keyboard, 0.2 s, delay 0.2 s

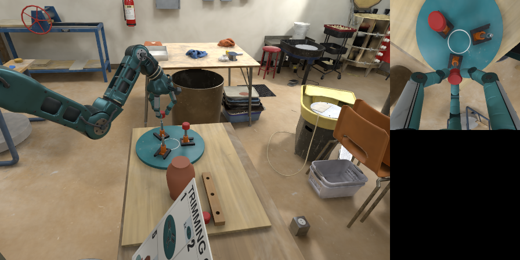R -119 465 813, 0 100 0, -93 0 -36, 25, tips 0 -21 152, 18 10 151, -18 10 152. Base. Camera 608, 2 56 83, 100 -3 0

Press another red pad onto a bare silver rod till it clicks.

> f5 x15
